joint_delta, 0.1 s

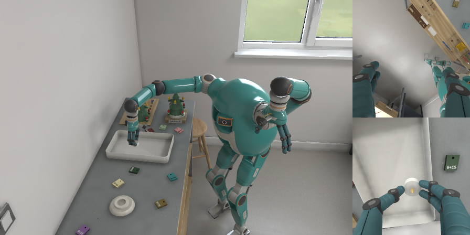R joints 103 49 -66 63 89 -97 -3, 623 -205 103, 0 0 -100, 77 64 -1, 29, tips 0 -22 146, 12 24 146, -12 24 147. L joints 18 143 4 57 -43 115 -103, 358 512 435, 0 0 -100, 0 -100 0, 126, tips 0 75 145, 12 -74 147, -12 -74 147. Torso joints 430. Base. Camera 1197 1114 1180, -46 -70 -55, -83 56 -3

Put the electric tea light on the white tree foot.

R501496499493499500497485t500511496i500492498m500490497 L492501502494501500497500 B526525506
